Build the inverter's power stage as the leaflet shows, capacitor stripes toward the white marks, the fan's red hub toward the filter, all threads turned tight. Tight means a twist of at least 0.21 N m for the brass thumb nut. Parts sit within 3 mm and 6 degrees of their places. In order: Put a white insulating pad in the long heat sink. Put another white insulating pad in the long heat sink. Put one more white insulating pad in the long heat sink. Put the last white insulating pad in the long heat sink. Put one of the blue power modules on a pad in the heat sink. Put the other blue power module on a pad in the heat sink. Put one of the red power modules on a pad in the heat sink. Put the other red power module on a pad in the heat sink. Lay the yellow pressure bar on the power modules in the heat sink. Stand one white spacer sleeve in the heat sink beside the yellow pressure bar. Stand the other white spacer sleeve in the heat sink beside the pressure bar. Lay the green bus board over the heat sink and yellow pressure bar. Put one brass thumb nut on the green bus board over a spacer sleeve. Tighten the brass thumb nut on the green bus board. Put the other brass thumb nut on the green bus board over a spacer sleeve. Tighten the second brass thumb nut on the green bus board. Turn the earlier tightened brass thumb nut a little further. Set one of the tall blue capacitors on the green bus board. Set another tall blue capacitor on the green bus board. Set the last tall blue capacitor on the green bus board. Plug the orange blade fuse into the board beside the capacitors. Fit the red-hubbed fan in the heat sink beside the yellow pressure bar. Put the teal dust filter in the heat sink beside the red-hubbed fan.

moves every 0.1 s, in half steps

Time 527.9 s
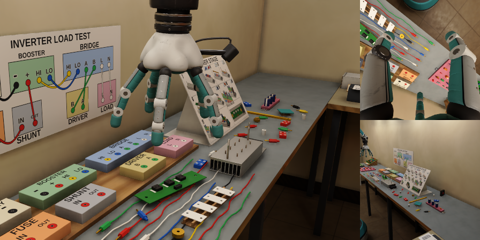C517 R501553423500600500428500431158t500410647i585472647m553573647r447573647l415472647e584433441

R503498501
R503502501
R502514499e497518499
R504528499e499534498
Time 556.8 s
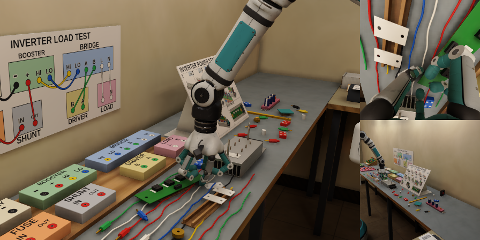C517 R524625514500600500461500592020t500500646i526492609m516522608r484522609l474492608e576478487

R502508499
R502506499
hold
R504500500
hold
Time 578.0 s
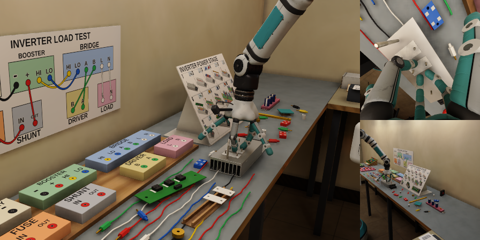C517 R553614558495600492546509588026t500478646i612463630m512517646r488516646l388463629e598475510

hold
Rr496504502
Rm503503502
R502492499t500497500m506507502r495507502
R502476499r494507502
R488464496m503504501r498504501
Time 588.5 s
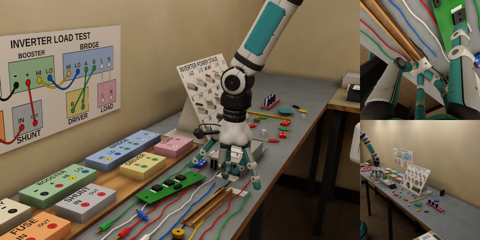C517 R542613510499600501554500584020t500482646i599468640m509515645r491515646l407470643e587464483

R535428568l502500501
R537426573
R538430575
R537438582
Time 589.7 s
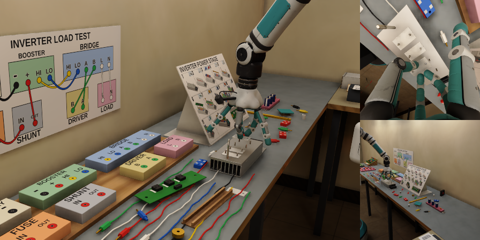C517 R558607564500600501547500588020t500482646i599468640m509515645r491515646l408470644e601469507

R507534528
R504516511
hold
hold
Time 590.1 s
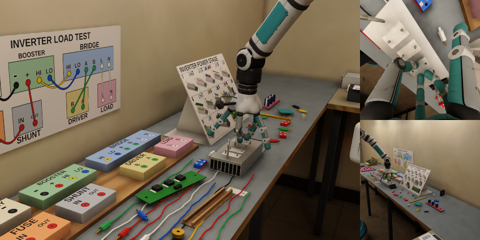C517 R558610567500600501546499589020t500482646i599468640m509515645r491515646l408470644e600473510

hold
hold
R500500500
R498502501501500497500
R500504500
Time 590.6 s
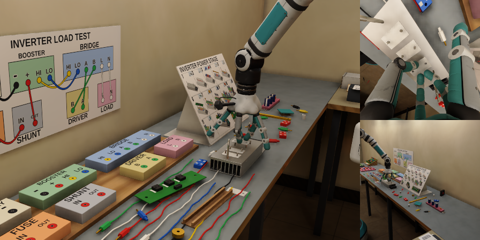C517 R558610567500600502546498589020t500482646i599468640m509515645r491515646l408470644e600473510

R502504499
R502504499
R502506499
R502508499
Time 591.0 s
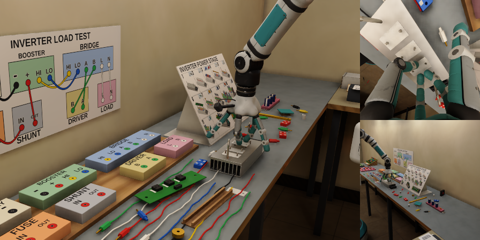C517 R558612567501600502546498589020t500482646i599468640m509515645r491515646l408470644e599474510

R502508499
R502508499
R502508499
R502506499
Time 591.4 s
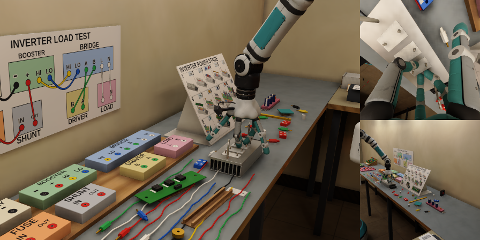C517 R558614567501600502546498589020t500482646i599468640m509515645r491515646l408470644e599476511

hold
hold
Rt500506496i501499499m499496498r502495497l498500499
Rt500502499i504498497m501498500r500498499l490497494
Rt500498500i511496491m503501501r497501500l487496492
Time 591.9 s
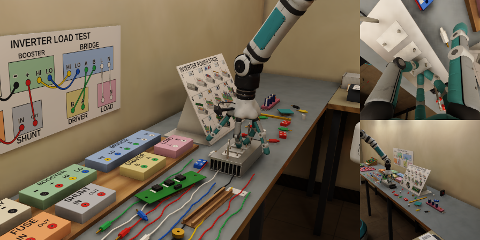C517 R558614567501600502546498589020t500482646i600467640m509515645r491515646l405469643e599476511

Rt500497501i510497492m504502502r496502501l483495487
Rt500496501
Ri504499497
Rt500496502i504499497m500501500l494498495
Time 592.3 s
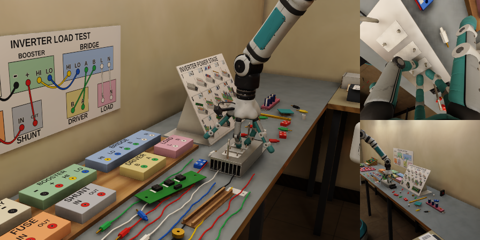C517 R558614567501600502546498589026t500480646i608465634m513517647r487517647l392465634e599476511

R502490499t500493501i504499496m502503500r498503500
R500472500t500492501i503499497l497499498
R506462493t500496500i504499496l497499497
R521466481t500501500i504499496
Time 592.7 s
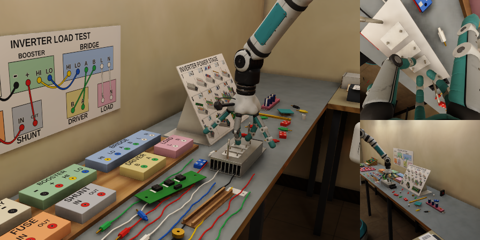C517 R558610566501600502546498589035t500472647i610464632m514520647r486519646l389464631e600473509

R542478464
R561490448
R573500435
R576508425
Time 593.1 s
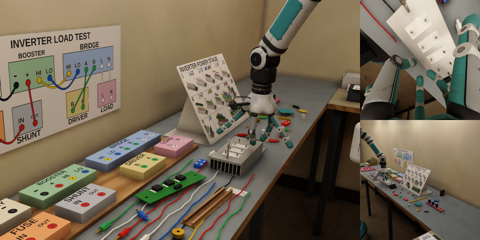C517 R570607556500600502546498589034t500475647i610465632m514520647r485520647l387463629e606464504

R571512418498502501500
R560514412
R536514406
R505512403499502498500
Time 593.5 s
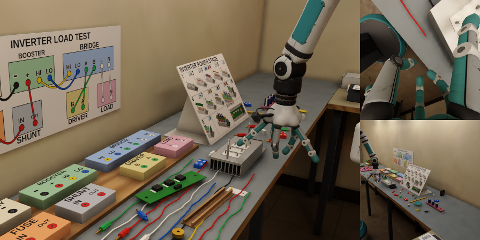C517 R582611537500600502547499588034t500475647i610465632m514520647r485520647l387463629e610458498

R474508407497502499500
R447506413498502501500
R427506423
R418508433
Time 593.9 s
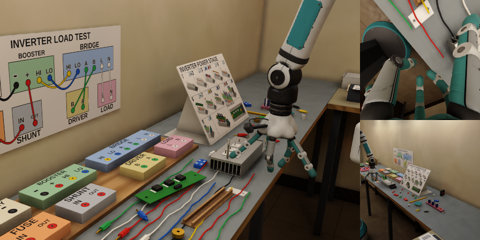C517 R572612519500600501548499588034t500475647i610465632m514520647r485520647l387463629e602457490

R414512446
R416518456498502501500
R434526468
R457530485499500503500
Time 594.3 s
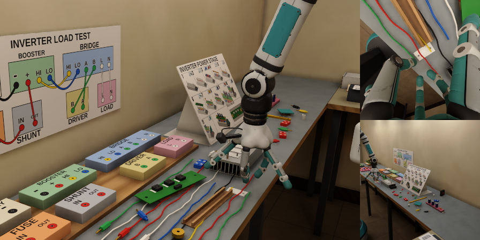C517 R554617509501600501549499587034t500475647i610465632m514520647r485520647l387463629e591462485

R480524497
hold
R503500501
hold
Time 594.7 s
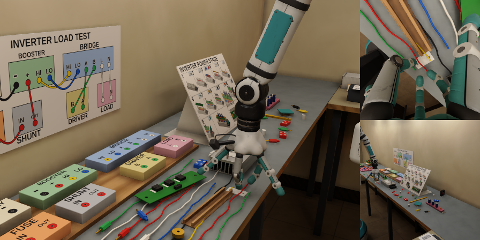C517 R551620508500600501549499587034t500475647i610465632m514520647r485520647l387463629e588465486

hold
R502510499t500499500m501502500r499502500
R503522501498500501500
R503524501
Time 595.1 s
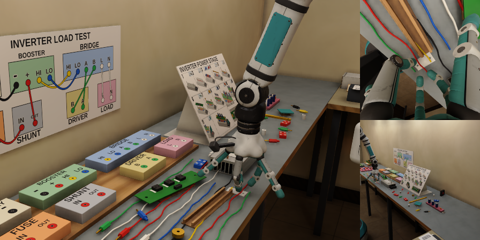C517 R551623508500600500549500587036t500474647i610465632m515521647r485521647l387463629e587467487

R503518501
R502508499
hold
hold
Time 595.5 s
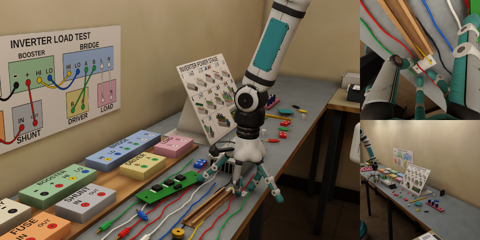C517 R551625508500600500549500587037t500474647i610465632m515522647r484522647l387463629e585468488

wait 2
R503500501
hold
R502500499
R502500499
hold
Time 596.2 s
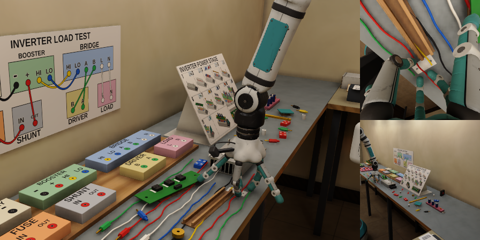C517 R551626508500600500549500587037t500474647i610465632m515522647r484522647l387463629e585469488

R503500501
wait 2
Rt500504500i503499497m498497500r502497500
Rt500506500m497496500r503496500
R504500499t500506500m497496500r503496500
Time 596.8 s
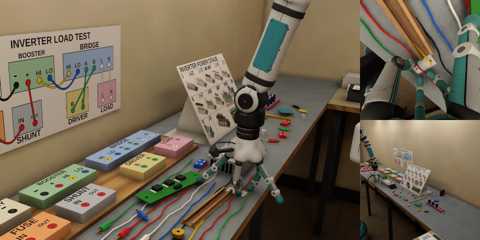C517 R551626508500600500549500587032t500477647i610465632m514520647r486520647l387463629e585469488

Rt500506500m497495500r503496500
Rt500506500m497495500r503496500
Rt500506500m497495500r503496500
Rt500506500m500499500
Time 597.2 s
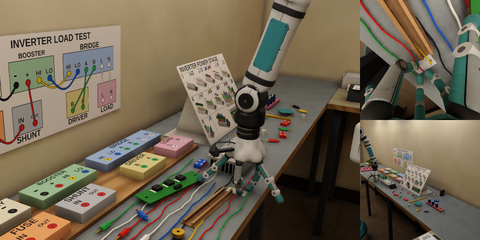C517 R551625508500600500549500587021t500484648i610464631m511516648r488516648l387463629e585469488

Rt500502499m498498499r502498499
Rt500505497i501499499m497495497r503495497l502501502
Rt500508494i498500502m495492495r505493495l506502505
R502500499t500510494i495502504m494491495r506492495
R502500499i493502506l506502505
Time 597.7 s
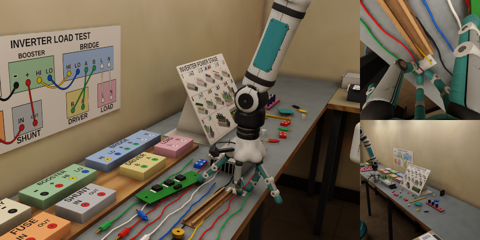C517 R551626508500600500549500587021t500484647i609464632m511516647r488516647l391465632e585469488

Rt500509496i494502505m496493496r505493496l506502505
Rt500508496i494502505r504494496l506502505
Rr505493496l506502504
R503502501t500509495m496492496r505492496l506502504
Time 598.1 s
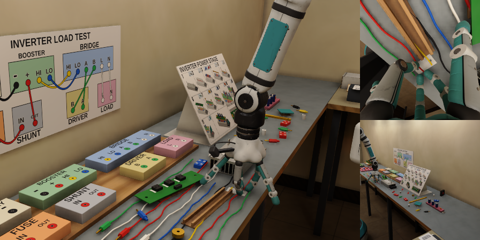C517 R551626508500600500549500587020t500484647i601467639m510516647r489516647l398467638e585469488

Rt500510495l507502504
Rl507502504
R502500499l506502503
Rl505502503
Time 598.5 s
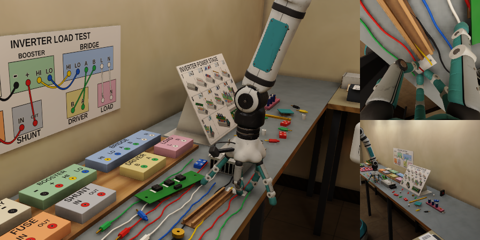C517 R551626508500600500549500587020t500484647i600467640m509516647r489516647l406470643e585469488

Rl505501502
hold
hold
R504478505500492500500
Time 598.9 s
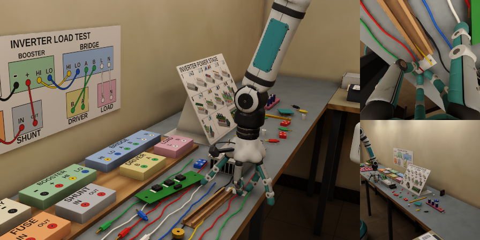C517 R551626508500600500549500587020t500484647i600467640m509516647r489516647l411471645e585469488

R504456511500482500500
R509434522500462500500t500507497m498494497r504494497
R510426531500444500500l499500500
R511426534500436500500t500508496
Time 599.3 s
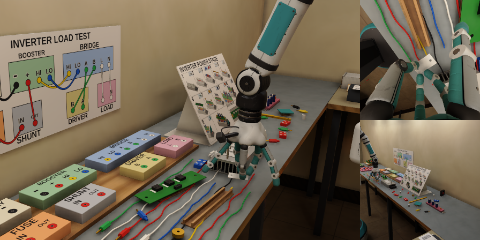C517 R552613513500600500523500597020t500483647i600468640m510515647r489516647l411471645e593461486

R512434536500436500500t500509495m497493496r505493496
R513442540500434500500t500510495m496492496
R514450542500434500500t500510494r505492495
R516462547500434500500
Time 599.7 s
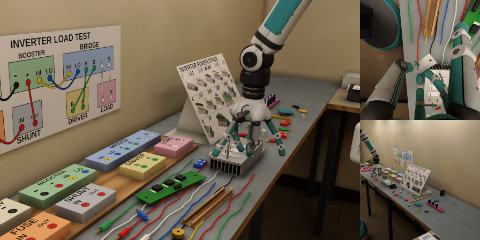C517 R554601521500600500475500597020t500484647i600468640m509516647r489516647l410471645e601455485

R517474554500434500500
R512486558502434499500
R506492558502434499500
R499490556500434500500
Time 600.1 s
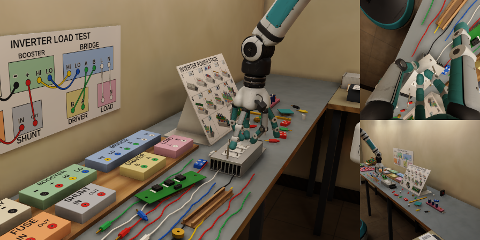C517 R556597533500600500432500573020t500483647i600468640m509515647r489516647l410471645e604455489

R496484555500434500500
R493480554501434502500
R493480552501434502500
R491480555502434499500
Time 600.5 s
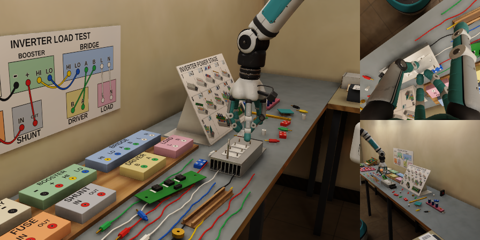C517 R555594545499600499405499532020t500483647i600468640m509515647r489516647l410471645e604458494

R492482557502434499500
R495488558500434500500
R496492560500434500500
R500502560500434500500
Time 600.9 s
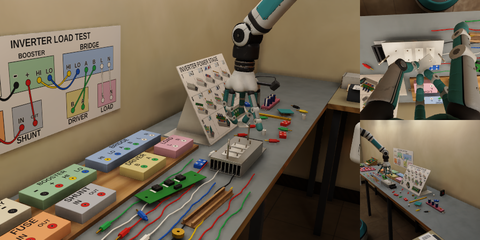C517 R553591558500600499402500483020t500483647i600468640m509515647r489516647l410471645e603462499

R504514561500434500500
R511530556500434500500
R516542552501434502500
R522554545501436502500
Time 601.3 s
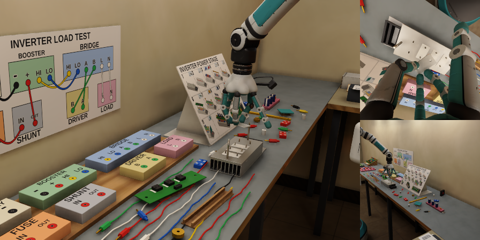C517 R554597570500600499422499438020t500483647i600468640m509515647r489516647l410471645e602470508

R527562537502440499500
R523556525502454499500
R516542513501472502500
R509520505501486502500
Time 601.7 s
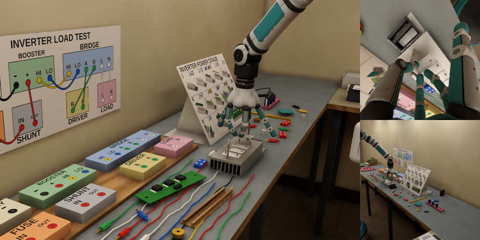C517 R558609576500600499448499415020t500483647i600468640m509515647r489516647l410471645e601478514

R504506500t500509496m497493496r505494496l501500500
R502498499t500508497m498494497r504495497
Rl499500500
R502494499t500508496
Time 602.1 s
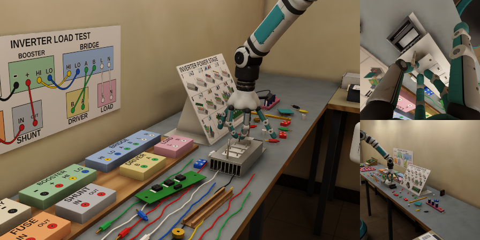C517 R559610576500600499449499414020t500483648i600468640m509515647r489516647l411471645e601478515

R502484499r503494497l499500499
R503474501
R505480507
R508496510
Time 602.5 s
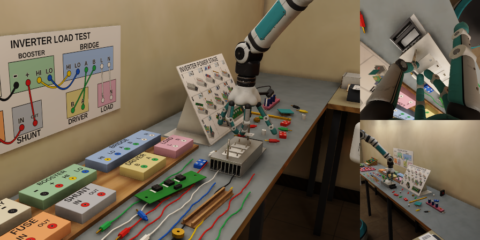C517 R559607577500600499449499414020t500483647i600468640m509515647r489516647l410471644e602476514

R507512508
R503520503
R502514499
hold
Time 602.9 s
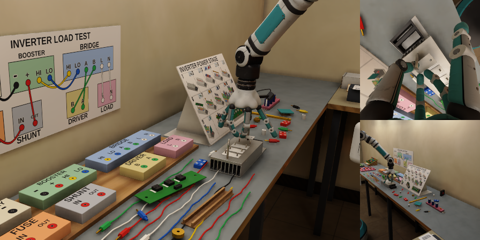C517 R559610578500600499449499414020t500483647i600468640m509515647r489516647l410471644e601479516

hold
hold
R500500496500502500500
R496502491
R496502489500502500500
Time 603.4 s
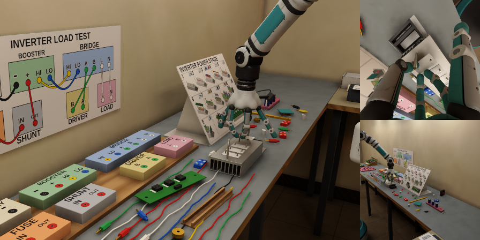C517 R559610577500600499449499414020t500483647i600468640m509515647r489516647l410471644e601479515

R499502492
R501502497500502500500
R502504499
R502506499
